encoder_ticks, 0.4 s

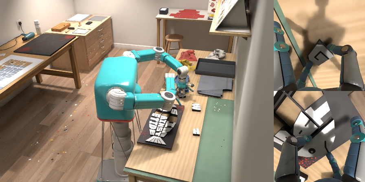R joints 82 -2 -71 74 75 -96 13, 358 105 59, -2 -8 -100, 23 97 -8, 53, tips 0 -32 123, 86 0 115, 0 34 123, -86 0 116. L joints 63 58 -68 100 -101 82 -19, 466 273 35, 1 1 -100, 29 -96 0, 52, tips 0 32 123, 96 0 109, 0 -33 123, -95 0 110. Torso joints 420. Base. Camera 271 -1515 1212, -8 84 -54, 100 6 -4
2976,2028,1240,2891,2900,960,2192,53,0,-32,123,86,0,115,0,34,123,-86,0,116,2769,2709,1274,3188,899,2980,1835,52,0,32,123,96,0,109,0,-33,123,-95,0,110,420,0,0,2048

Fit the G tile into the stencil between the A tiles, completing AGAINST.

2970,2026,1235,2887,2895,966,2190,38,0,-28,122,86,0,116,0,27,121,-86,0,116,2768,2709,1274,3187,898,2978,1835,34,0,28,122,93,0,112,0,-26,122,-94,0,111,420,0,0,2048
